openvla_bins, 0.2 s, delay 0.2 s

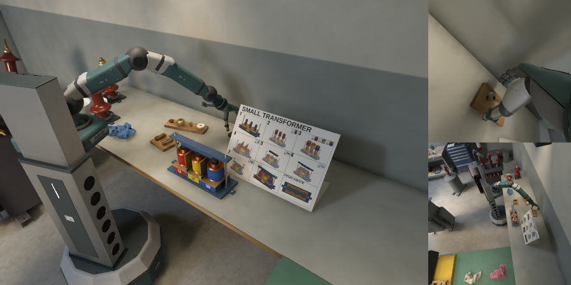R 108 -90 1448, 24 91 35, 79 -39 47, 80, tips 15 -1 125, 21 94 125, 4 95 126. Base. Camera 814, -4 -82 -57

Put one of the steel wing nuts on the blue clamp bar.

129 122 121 142 140 145 140 128 131 128 128 125 128 128 124 128 128 128 128
